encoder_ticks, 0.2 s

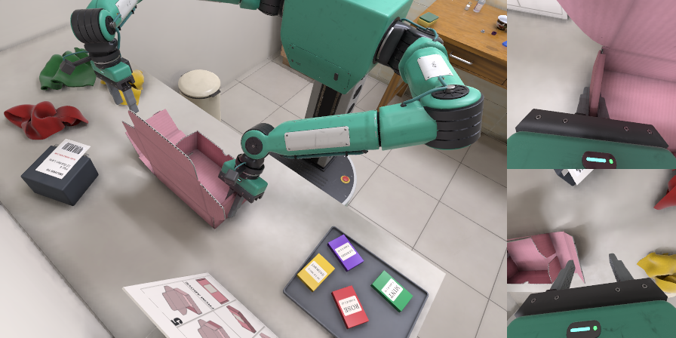R joints 100 45 -92 80 -76 89 -142, 680 -286 131, 2 18 -98, -4 -98 -18, 67. L joints 108 25 -121 96 -106 56 -104, 694 104 20, 47 -1 -88, -5 -100 -1, 9. Torso joints 528. Base. Camera 1008 375 737, -51 -34 -79, -63 78 6
3182,2562,1001,2962,1180,3060,433,67,3275,2333,671,3144,846,2682,863,9,528,0,0,2048

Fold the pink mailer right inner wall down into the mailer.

3131,2586,995,2970,1196,2986,404,64,3269,2325,659,3146,808,2680,894,4,528,0,0,2048
